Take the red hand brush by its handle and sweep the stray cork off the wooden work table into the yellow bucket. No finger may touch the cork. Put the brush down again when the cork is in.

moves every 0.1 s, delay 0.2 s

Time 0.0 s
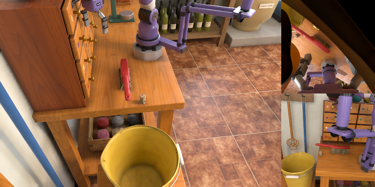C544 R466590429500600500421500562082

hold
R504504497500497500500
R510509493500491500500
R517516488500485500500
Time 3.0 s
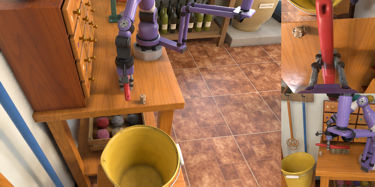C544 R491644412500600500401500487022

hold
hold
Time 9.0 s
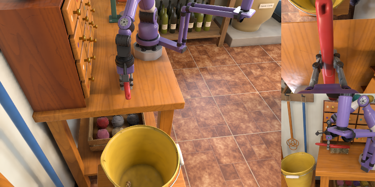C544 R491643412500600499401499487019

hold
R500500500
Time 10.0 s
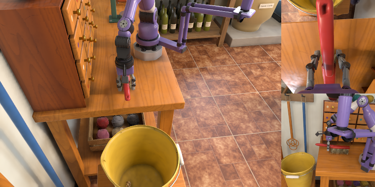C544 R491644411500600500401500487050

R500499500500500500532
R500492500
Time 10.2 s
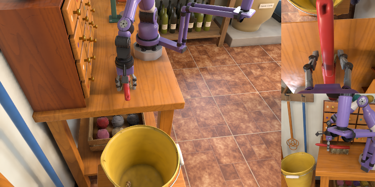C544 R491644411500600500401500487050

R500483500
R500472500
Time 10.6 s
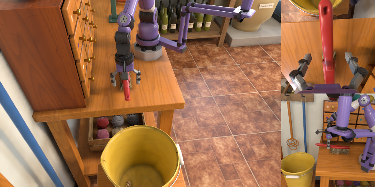C544 R491636412500600499401500487081

R500459500501500500500
R500469500
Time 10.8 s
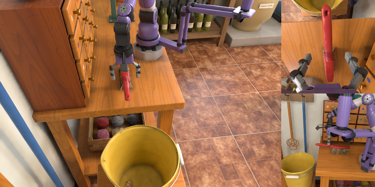C544 R491626412500600499401500487082

R500479499
R500490499
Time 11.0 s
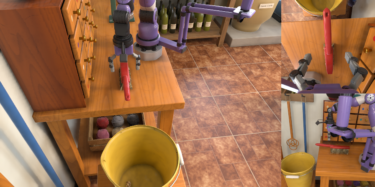C544 R491619412500600500401500487081

R500498500
hold
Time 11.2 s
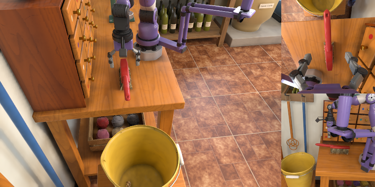C544 R491616411500600500401500487082

R500500500
hold
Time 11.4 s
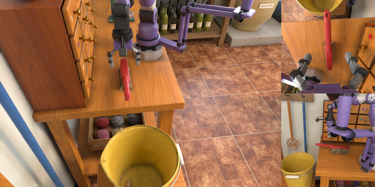C544 R491616412500600500401500487081

hold
hold
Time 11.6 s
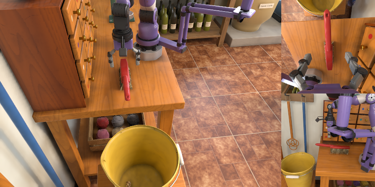C544 R491616411500600500401500487082

hold
hold
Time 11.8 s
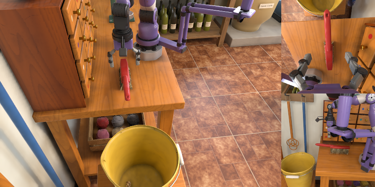C544 R491616411500600500401500487082

hold
hold
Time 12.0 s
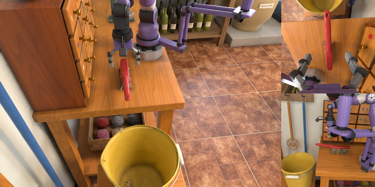C544 R491616411500600500401500487082

done
